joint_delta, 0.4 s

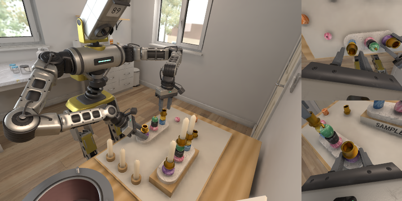R joints 62 43 -97 123 -164 42 57, 409 -5 869, 52 60 -61, 76 -65 0, 45. L joints 96 42 -97 110 -88 85 48, 413 149 953, 0 0 -100, -33 -95 0, 43. Torso joints 411. Base. Camera 782 -468 1372, -53 70 -47, 77 63 7

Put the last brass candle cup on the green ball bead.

R503500500501504503499490 L520482487422522500547500 T498 B500500500
